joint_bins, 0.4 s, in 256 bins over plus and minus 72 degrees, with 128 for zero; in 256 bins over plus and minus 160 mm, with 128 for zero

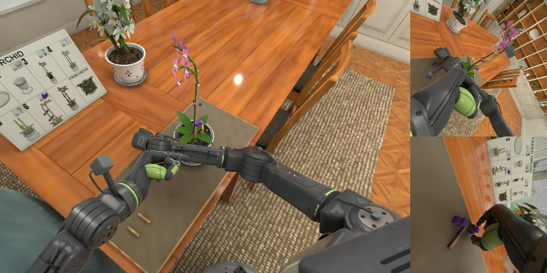R joints 63 6 -65 58 15 -63 10, 688 -63 805, 31 -49 -82, 84 54 0, 14, tips 15 26 124, 15 67 125, 6 43 74, -10 40 66, -22 39 59. L joints 87 51 -75 122 97 -31 99, 406 -23 1107, -32 -93 -16, -90 25 34, 0, tips 21 -44 80, 18 -48 125, 6 -44 74, -10 -40 66, -22 -38 60. Torso joints 339. Base. Camera 175 143 1573, 43 -42 -80, -63 -77 7

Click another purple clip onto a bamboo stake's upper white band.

128 128 129 128 129 129 127 22 128 131 128 128 126 128 128 128 128 128 128 128 128 128 128 128 128 128 128 128 128 128 0 128 128 128 128 128 128 128 128 128 128 128 128 128 128 128 128 128 128 128
